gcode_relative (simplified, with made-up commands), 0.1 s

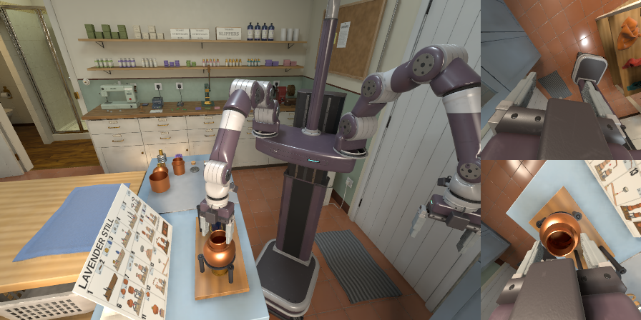R 571 -113 1037, 10 1 -99, 15 -99 0, 75. L 332 458 1115, 0 0 -100, 0 -100 0, 94. Base. Camera 966 200 1585, -76 -44 -48, -50 86 1

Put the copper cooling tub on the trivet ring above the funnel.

T1 G91 G1 X-5.4 Y-16.2 Z2.2 A-0.4 B0.2 C0.0 S75.1
